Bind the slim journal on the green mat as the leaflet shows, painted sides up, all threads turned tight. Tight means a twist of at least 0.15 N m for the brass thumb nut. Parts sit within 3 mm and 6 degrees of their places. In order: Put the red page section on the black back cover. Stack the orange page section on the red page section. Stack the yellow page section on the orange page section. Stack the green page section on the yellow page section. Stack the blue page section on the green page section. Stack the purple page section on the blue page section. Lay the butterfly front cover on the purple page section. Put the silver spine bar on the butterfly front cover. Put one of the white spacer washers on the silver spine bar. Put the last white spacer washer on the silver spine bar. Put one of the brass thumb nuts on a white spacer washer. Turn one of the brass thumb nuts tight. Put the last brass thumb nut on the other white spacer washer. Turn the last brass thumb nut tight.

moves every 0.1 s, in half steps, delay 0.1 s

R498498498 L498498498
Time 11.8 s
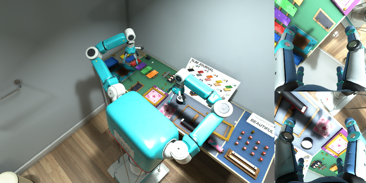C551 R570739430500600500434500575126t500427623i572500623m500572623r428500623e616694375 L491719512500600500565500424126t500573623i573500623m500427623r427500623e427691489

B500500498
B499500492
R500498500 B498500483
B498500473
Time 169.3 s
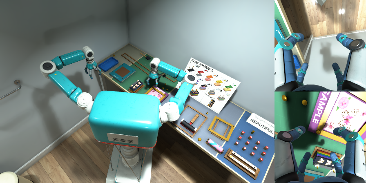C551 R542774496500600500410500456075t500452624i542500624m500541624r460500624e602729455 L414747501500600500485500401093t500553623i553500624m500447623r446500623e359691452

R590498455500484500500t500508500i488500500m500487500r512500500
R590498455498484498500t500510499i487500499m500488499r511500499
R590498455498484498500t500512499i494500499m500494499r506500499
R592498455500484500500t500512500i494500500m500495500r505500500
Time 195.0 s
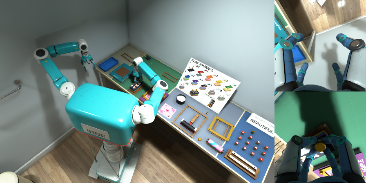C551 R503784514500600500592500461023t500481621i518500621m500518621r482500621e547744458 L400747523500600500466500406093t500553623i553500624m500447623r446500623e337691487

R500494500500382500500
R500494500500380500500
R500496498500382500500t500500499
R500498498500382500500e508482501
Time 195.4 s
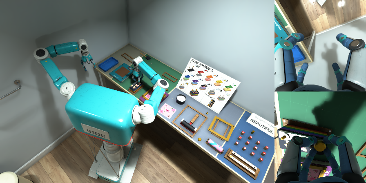C551 R503784514500600500589500546023t500482621i518500621m500518621r481500621e548741458 L400747523500600500466500406093t500553623i553500624m500447623r446500623e337691487

R500496498500382500500
R500496498500382500500
R500496498500380500500
R498496498500380500500
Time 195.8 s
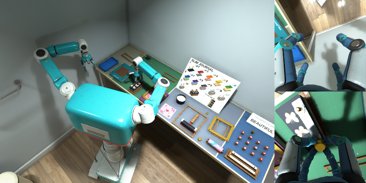C551 R503784514500600500520500598023t500481621i518500621m500518621r481500621e549738458 L400747523500600500466500406093t500553623i553500624m500447623r446500623e337692487

R498496500500382500500
R500498498498380500500e502484502
R500496498498380500500
R500496500500380500500i501500500m500501500r499500500
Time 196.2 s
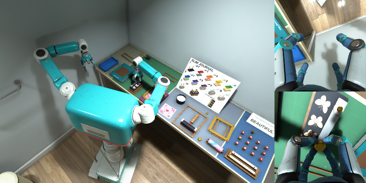C551 R503783514500600500437500578023t500481621i518500621m500518621r481500621e550735459 L400747523500600500466500406093t500553623i553500624m500447623r446500623e337692487

R500496498500380500500
R500496498500380500500
R500496498500380500500t500499501i501500500m500502500r499500500
R500496498500380500500t500497502i503500501m500503501r498500501
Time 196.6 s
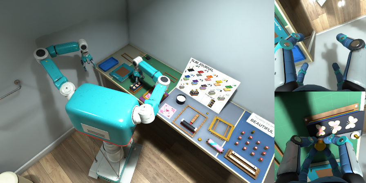C551 R503783514500600500400500500025t500481621i519500621m500519621r480500621e550734459 L400747523500600500466500406093t500553623i553500624m500447623r446500623e337692487

R500496498500382500500r498500501e502488500
R500498498500380500500t500498501m500503501r497500501
R500498500502380500500t500498501i502500501m500502502
R498498500500382500500i502500501m500502502r498500501
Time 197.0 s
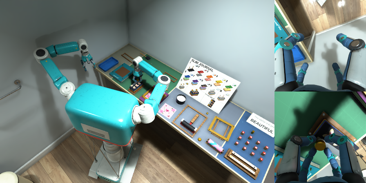C551 R503783514500600500437500422031t500478623i522500622m500522622r478500622e550732459 L400747523500600500466500406093t500553623i553500624m500447623r446500623e337691487

R498496498500380500500m500502501
R500496498500382500500t500504500i497500500m500496500r503500500
R500496498500382500500t500505500i490500500m500494500r510500500e502490500
R500496498500390500500t500505500i495500500r505500500
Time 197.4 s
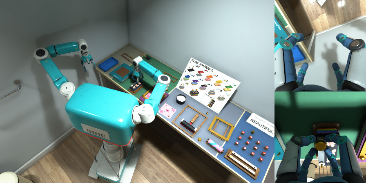C551 R503783514500600500520500402027t500480623i520500623m500521623r480500623e550731459 L400747523500600500466500406093t500553623i553500624m500447623r446500623e337691487

R500496498500430500500t500505500i495500500m500494500r505500500
R500498498500474500500t500505500i499500500m500494500r501500500
Rt500505497i490500496m500491496r509500496
Rt500512492i479500488m500480488r520500488
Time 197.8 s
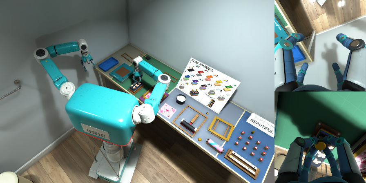C551 R503783514500600500550500413020t500484624i517500624m500517624r483500623e550730459 L400747523500600500466500406093t500553623i553500624m500447623r446500623e337691487

Rt500519487i471500480m500471479r529500480
hold
R500496498502526500500t500518489m500473481r527500482
R500496498502574500500
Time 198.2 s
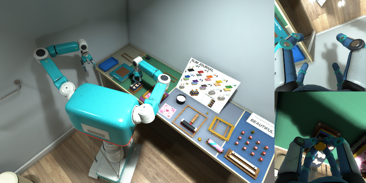C551 R503784514500600500543500410017t500485622i515500622m500515622r485500622e550731459 L400747523500600500466500406093t500553623i553500624m500447623r446500623e337691487

R500496500500608500500
R498496500500618500500e498500500
R498498498500618500500
R500496498500618500500
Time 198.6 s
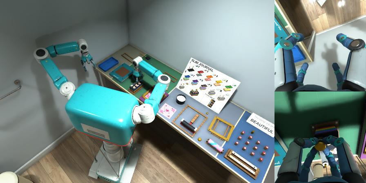C551 R503784514500600500462500407017t500485622i515500622m500515622r485500622e550731459 L400747523500600500466500406093t500553623i553500624m500447623r446500623e337691487

R500496498500620500500
R500498498502620500500
R498498498502620500500
R498496498500620500500e498504500
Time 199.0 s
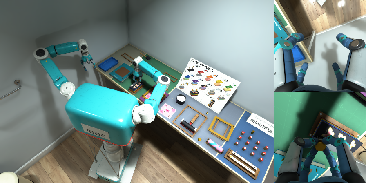C551 R503784514500600501404500471017t500485622i515500622m500515622r485500622e550734458 L400747523500600500466500406093t500553623i553500624m500447623r446500623e337691487

R498496498500618500500
R500498498500620500500
R500498498502620500500
R500496498502620500500e498508500
